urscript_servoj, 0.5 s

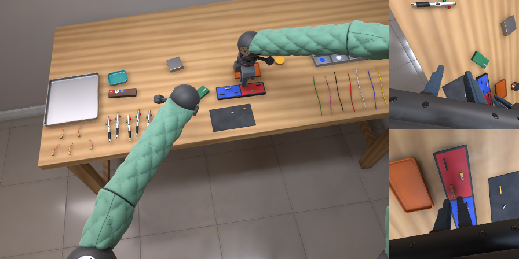R joints -49 127 24 85 120 -60 -38, 817 -608 51, 4 4 -100, -75 67 0, 13. L joints 98 1 -95 77 -99 68 98, 855 -313 146, 35 -24 -91, 26 -90 34, 39. Torso joints 534. Camera 356 81 1089, 38 -33 -86, -74 -67 -7
servoj([-0.8554, 2.2101, 0.4146, 1.4902, 2.0996, -1.0535, -0.6583]) # right
rq_move(226) # right
servoj([1.7173, 0.0208, -1.6531, 1.3410, -1.7193, 1.1920, 1.7022]) # left
rq_move(165) # left
set_torso([0.534])

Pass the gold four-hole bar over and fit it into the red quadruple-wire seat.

servoj([-0.7225, 2.1775, 0.3869, 1.5201, 2.0990, -1.1511, -0.6662]) # right
rq_move(165) # right
servoj([1.7162, 0.0204, -1.6537, 1.3397, -1.7196, 1.1913, 1.7015]) # left
